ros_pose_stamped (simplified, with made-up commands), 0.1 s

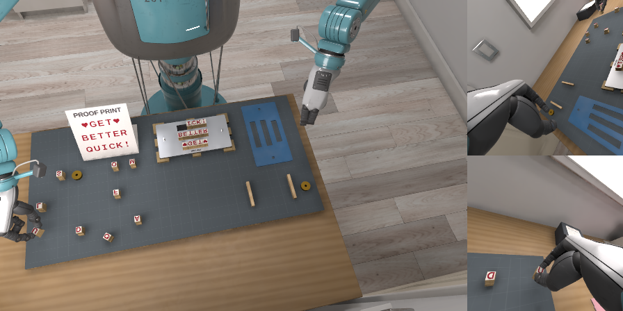R 601 -410 75, 15 21 -97, 82 -57 0, 2, tips 15 34 124, 16 59 125, 7 44 67. L 481 269 185, 0 0 -100, -91 42 0, 10, tips 15 -29 124, 15 -65 125, 7 -43 74. Base. Camera 868 -30 876, -41 14 -90, 22 97 5
right_pose: {position: {x: 0.6010, y: -0.4097, z: 0.0752}, orientation: {x: -0.879, y: -0.458, z: -0.118, w: 0.059}}
right_gripper: {position: 0.0021}
right_thumb: {thumb_x: 0.0153, thumb_y: 0.0342, thumb_z: 0.1237}
right_index: {index_x: 0.0160, index_y: 0.0589, index_z: 0.1252}
right_middle: {middle_x: 0.0067, middle_y: 0.0436, middle_z: 0.0668}
left_pose: {position: {x: 0.4809, y: 0.2694, z: 0.1849}, orientation: {x: -0.539, y: 0.842, z: 0.001, w: 0.002}}
left_gripper: {position: 0.0100}
left_thumb: {thumb_x: 0.0153, thumb_y: -0.0291, thumb_z: 0.1240}
left_index: {index_x: 0.0152, index_y: -0.0651, index_z: 0.1253}
left_middle: {middle_x: 0.0066, middle_y: -0.0432, middle_z: 0.0736}
base: {forward: 0.0000, left: 0.0000, turn_left: 0.000}

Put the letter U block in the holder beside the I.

right_pose: {position: {x: 0.5947, y: -0.3751, z: 0.0852}, orientation: {x: -0.869, y: -0.478, z: -0.118, w: 0.056}}
right_gripper: {position: 0.0000}
right_thumb: {thumb_x: 0.0163, thumb_y: 0.0459, thumb_z: 0.1199}
right_index: {index_x: 0.0179, index_y: 0.0474, index_z: 0.1215}
right_middle: {middle_x: 0.0066, middle_y: 0.0436, middle_z: 0.0645}
left_pose: {position: {x: 0.4811, y: 0.2694, z: 0.1850}, orientation: {x: -0.539, y: 0.842, z: 0.001, w: 0.002}}
left_gripper: {position: 0.0099}
left_thumb: {thumb_x: 0.0151, thumb_y: -0.0289, thumb_z: 0.1240}
left_index: {index_x: 0.0152, index_y: -0.0657, index_z: 0.1255}
left_middle: {middle_x: 0.0066, middle_y: -0.0433, middle_z: 0.0734}
